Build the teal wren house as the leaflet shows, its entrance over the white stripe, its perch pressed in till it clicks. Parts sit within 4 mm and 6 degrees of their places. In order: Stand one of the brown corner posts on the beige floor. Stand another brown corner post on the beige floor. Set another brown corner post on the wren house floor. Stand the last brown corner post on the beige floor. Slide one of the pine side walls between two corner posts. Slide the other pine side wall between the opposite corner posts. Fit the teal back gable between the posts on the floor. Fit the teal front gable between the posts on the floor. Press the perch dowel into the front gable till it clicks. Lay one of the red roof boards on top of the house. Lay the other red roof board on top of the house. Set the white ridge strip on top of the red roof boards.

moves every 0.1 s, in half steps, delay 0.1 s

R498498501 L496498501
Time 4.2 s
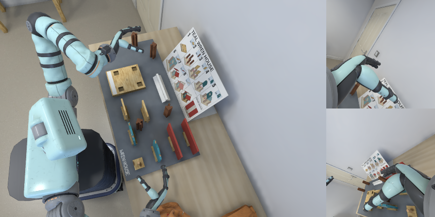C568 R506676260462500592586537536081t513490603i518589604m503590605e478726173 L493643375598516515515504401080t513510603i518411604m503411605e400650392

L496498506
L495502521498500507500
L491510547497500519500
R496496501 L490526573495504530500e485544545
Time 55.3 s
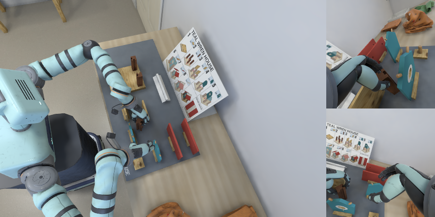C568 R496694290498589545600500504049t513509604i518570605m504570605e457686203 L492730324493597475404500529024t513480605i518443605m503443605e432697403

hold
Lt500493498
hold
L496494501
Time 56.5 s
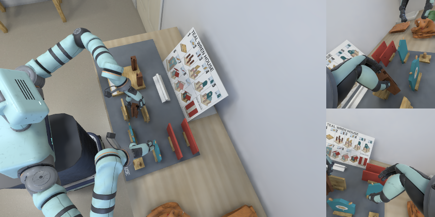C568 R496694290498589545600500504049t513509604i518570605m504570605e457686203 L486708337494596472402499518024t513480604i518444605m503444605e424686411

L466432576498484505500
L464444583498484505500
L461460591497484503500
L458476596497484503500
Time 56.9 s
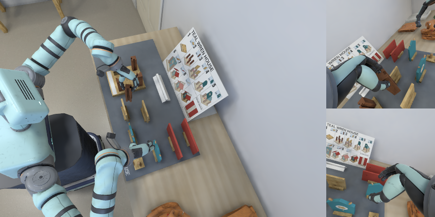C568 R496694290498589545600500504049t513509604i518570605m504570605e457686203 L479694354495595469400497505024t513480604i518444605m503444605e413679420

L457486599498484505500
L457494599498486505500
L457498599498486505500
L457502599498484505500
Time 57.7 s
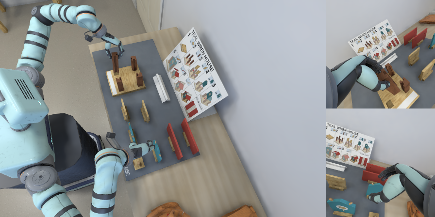C568 R496694290498589545600500504049t513509604i518570605m504570605e457686203 L462695394499593463402492483024t513480604i518444605m503444605e378682436

L478576552498484505500
L484580534497486503500
L489570522499490503500
L492556512501494502500
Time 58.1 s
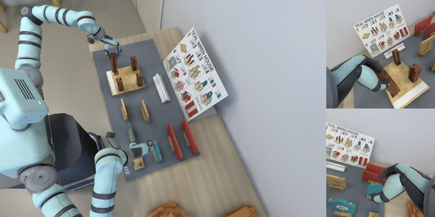C568 R496694290498589545600500504049t513509604i518570605m504570605e457686203 L457714407501592460405488471024t513480604i518444605m503444605e364684438

L495542504
L496530501500498500500
L498516501
hold
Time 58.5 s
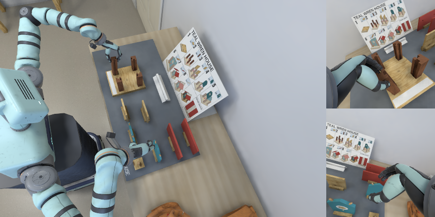C568 R496694290498589545600500504049t513509604i518570605m504570605e457686203 L457722408501592460406488469024t513480604i518444605m503444605e362685438

hold
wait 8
L499496496
hold
hold
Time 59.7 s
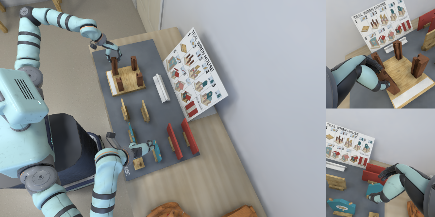C568 R496694290498589545600500504049t513509604i518570605m504570605e457686203 L457723408501592460406488468024t513480604i518444605m503444605e362685438

hold
L500498500
L501500504499500498500
hold
hold
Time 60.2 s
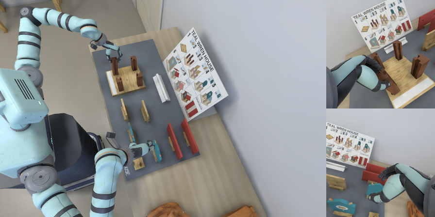C568 R496694290498589545600500504049t513509604i518570605m504570605e457686203 L457723408501592460406488468024t513480604i518444605m503444605e362685438

L501500502
L503504507
L504504509
L502504506502500499500
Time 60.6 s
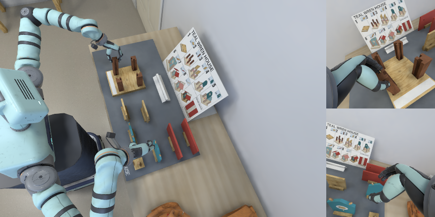C568 R496694290498589545600500504049t513509604i518570605m504570605e457686203 L458724409502592460406488468024t513480604i518444605m503444605e362686438

L495502493509502494500
L488500481516502492500
L486500475520500490500
L486502475520500490500
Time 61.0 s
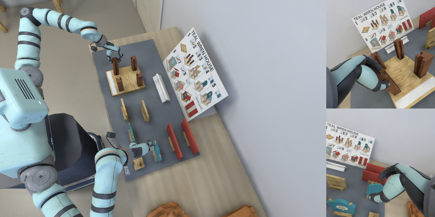C568 R496694290498589545600500504049t513509604i518570605m504570605e457686203 L457725409505594466405493469024t513480604i518444605m503444605e361685438

L492500484
L495498493504502499500
hold
hold
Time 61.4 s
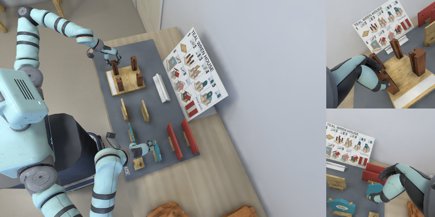C568 R496694290498589545600500504049t513509604i518570605m504570605e457686203 L456726405509596475405501469024t513480604i518444605m503444605e360685438

hold
L499504503497500499500
L500510504496502500500
L499506503
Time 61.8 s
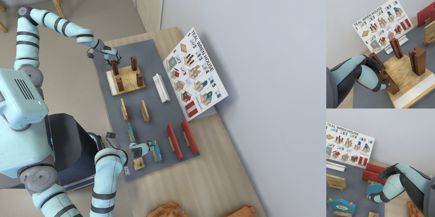C568 R496694290498589545600500504049t513509604i518570605m504570605e457686203 L456727406509596474405500469024t513480604i518444605m503444605e360685438

L498500501
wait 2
Lt500496500i500502500m500501500
Lt500499500i500500501m500501500
Lt500501500i500499500m500499500
Lt500501500i500498500m500498500
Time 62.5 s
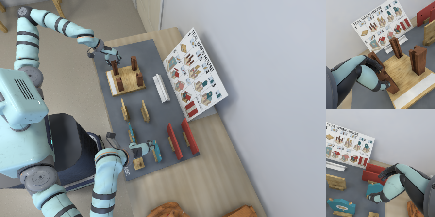C568 R496694290498589545600500504049t513509604i518570605m504570605e457686203 L456728406509596473405500470025t513481605i518443606m503443606e360685438

Lt500502500i500498500m500497500
Lt500503500i500497500m500497500
Lt500504500i500494500m500494500
Lt500502500
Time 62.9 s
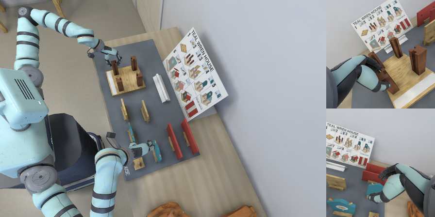C568 R496694290498589545600500504049t513509604i518570605m504570605e457686203 L456728406509596473405500470030t513483605i518441606m503441606e360685438

Lt500501500
hold
hold
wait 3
L497480503t500502500i499499500m500499500
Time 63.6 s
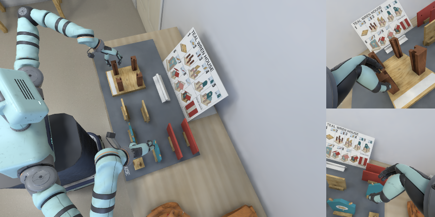C568 R496694290498589545600500504049t513509604i518570605m504570605e457686203 L456728406509596473405500470037t513485605i518436606m503436606e360685438

L495460504t500499500i499502500m500501500
L499450487497500499500t500494499i500505499m500503499
L507448463495500498500t500497500i500504500
L515464436493500498500t500495499i500504499
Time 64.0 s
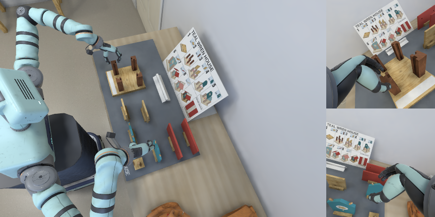C568 R496694290498589545600500504049t513509604i518570605m504570605e457686203 L456721406509596472405500470035t513484604i518438606m503436606e360684437

L521484412490500497500t501488498i500509498m501505499
L522494403490500496500t500498500i500502500m501500500
L521496401490498496500t500493499i500504499m500503500
L521500401488498496500t499506501i500495501m500499501e585516492
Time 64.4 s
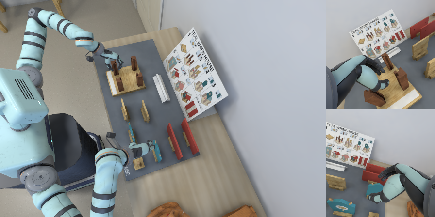C568 R496694290498589545600500504049t513509604i518570605m504570605e457686203 L461717388511593466405500469020t513476603i518445604m504440604e372687438

L522506403488500496500e588516482
L523514405490500496500e588520478
L521520408490500496500
L517526418490500496500
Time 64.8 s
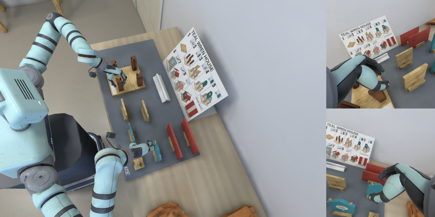C568 R496694290498589545600500504049t513509604i518570605m504570605e457686203 L466719366514590459405500468028t512481604i518440605m504440605e392691435

L512528433490500497500
L509522453493500498500
L505512470497498497500
L500504485
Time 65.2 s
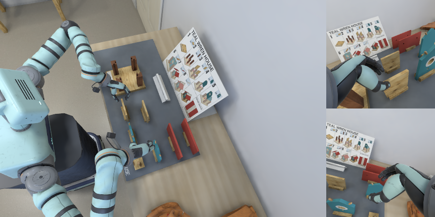C568 R496694290498589545600500504049t513509604i518570605m504570605e457686203 L470725351515587453405499468029t512481604i518440605m504440605e405696429

hold
hold
hold
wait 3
L500510496498502501500
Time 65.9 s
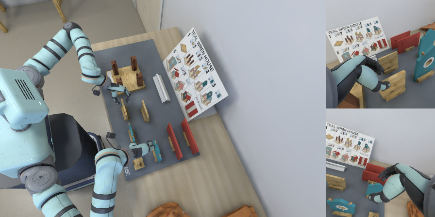C568 R496694290498589545600500504049t513509604i518570605m504570605e457686203 L471725349516587453405500468029t512481604i518440605m504440605e407696428

L502522488t501498500i500502500m500502500
L503526486t501496500i500503500
L503524486t500498500i500502500m500502500
L501520487t500498500i500502500
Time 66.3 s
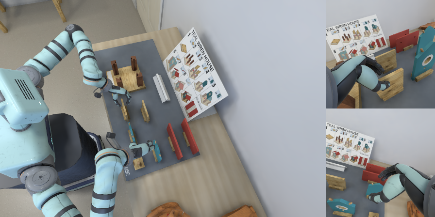C568 R496694290498589545600500504049t513509604i518570605m504570605e457686203 L472730347515586452405499468026t513480604i518442605m504441605e409699427

L500516489t500494499i500504499m500503499
L500508494t500499500i500501500m500501500
Lt500496499i500503499m500502499
Lt500502500i500499500m500500501
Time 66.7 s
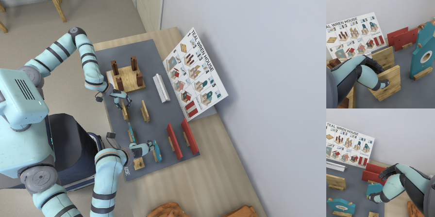C568 R496694290498589545600500504049t513509604i518570605m504570605e457686203 L472734345515586452405499468019t513476604i518445605m504443605e412701426

Lt500500501i500501500m500502500
Lt500498501i500502501m500504500
Lm500505500
Lt500495500i500504500m500505500
Lt500495500i500506500m500505500
Lt500495500m500505500
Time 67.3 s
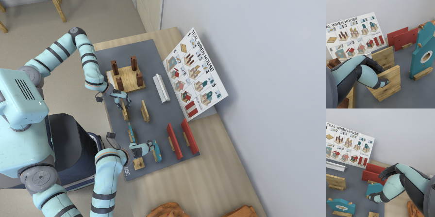C568 R496694290498589545600500504049t513509604i518570605m504570605e457686203 L472734345516586452405500468013t513473605i518448605m504448605e412701426

Lt500495500i500505500m500505500
Lt499500500i500505500m499500500
Lt500495498i500503499m500501499
Lt501491496i500505497m500502498
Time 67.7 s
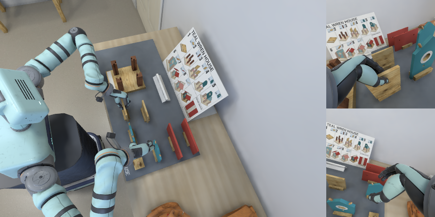C568 R496694290498589545600500504049t513509604i518570605m504570605e457686203 L472734345516586452405500468006t513471605i518452606m504452606e411701426

Lt501487495i499506497m500503498
hold
Lt501490497
Li500507497
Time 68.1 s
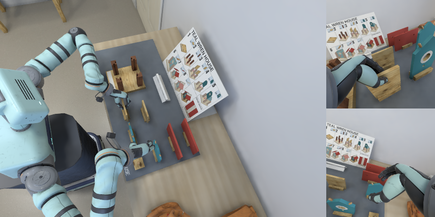C568 R496694290498589545600500504049t513509604i518570605m504570605e457686203 L472734345516586452405499468005t513469604i517452605m503452605e412701426

hold
L498494501
L498476501
L496458501500498500500
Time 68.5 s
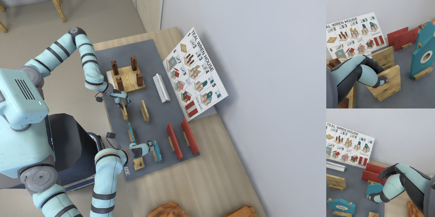C568 R496694290498589545600500504049t513509604i518570605m504570605e457686203 L472734345516586452405500468005t513470604i518453605m503452605e412701426

L495442504500492500500
L497432508498482501500
L496426512496472501500
L495424515497466503500
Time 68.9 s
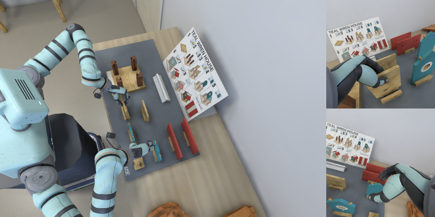C568 R496694290498589545600500504049t513509604i518570605m504570605e457686203 L472722346519586453408499462005t513469604i518453605m503452605e412694425

L494426517497464503500
L495430519497464503500
L495436526497464503500
L494444533497464503500
